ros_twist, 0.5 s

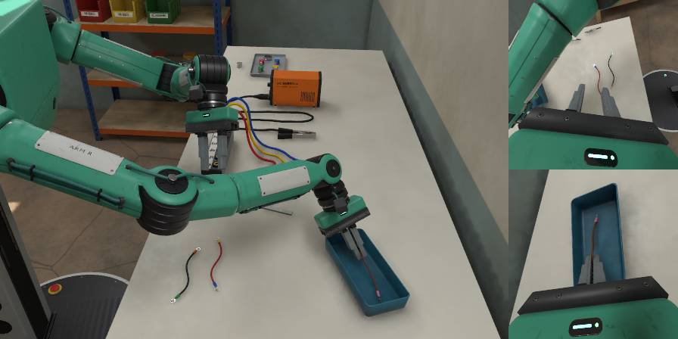R 846 -280 42, 39 -46 -80, -92 -26 -30, 3. L 527 -158 227, -3 -61 -79, -87 41 -28, 32. Camera 529 -988 780, 9 82 -57, 99 -11 0

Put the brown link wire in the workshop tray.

right_twist: {linear: {x: 0.000, y: 0.003, z: -0.013}, angular: {x: 0.00, y: 0.00, z: 0.00}}
right_gripper: {position: 0.000}
left_twist: {linear: {x: 0.000, y: 0.000, z: 0.000}, angular: {x: 0.00, y: 0.00, z: 0.00}}
left_gripper: {position: 0.032}
